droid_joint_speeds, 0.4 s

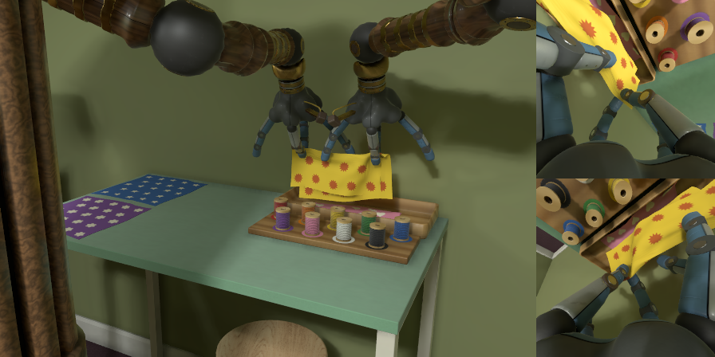R joints 57 77 -103 104 55 -68 43, 753 -305 965, 37 0 -93, 91 19 37, 0, tips 0 -5 181, 121 0 174, 0 14 181, -122 0 174. L joints -75 66 87 85 -62 -68 1, 751 -117 955, 38 0 -93, -91 -20 -37, 1, tips 0 0 176, 122 0 174, 0 -20 176, -121 0 174. Torso joints 439. Base. Camera -404 -599 1232, 86 43 -27, 45 -89 0

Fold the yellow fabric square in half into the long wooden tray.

[0.14, -0.02, -0.04, -0.04, 0.02, 0.09, -0.18, 1.00, 0.000, 0.000, 0.000, 0.000, 0.000, 0.000, 0.000, 0.000, 0.000, 0.000, 0.000, 0.000, -0.03, 0.01, 0.01, -0.18, -0.09, 0.09, 0.20, 1.00, 0.000, 0.000, 0.000, 0.000, 0.000, 0.000, 0.000, 0.000, 0.000, 0.000, 0.000, 0.000, -0.001, 0.000, 0.000, 0.000]
